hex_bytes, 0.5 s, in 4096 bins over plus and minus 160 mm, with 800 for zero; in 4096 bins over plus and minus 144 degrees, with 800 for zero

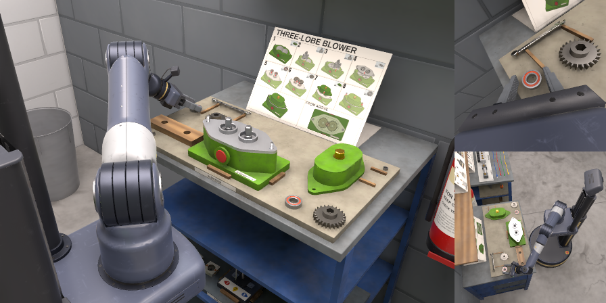R -110 646 1346, 75 56 35, 42 0 -91, 54. Base. Camera 685, 0 53 85, 100 0 0

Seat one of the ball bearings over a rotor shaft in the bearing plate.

7FB8018077FD8007FBE01800800800
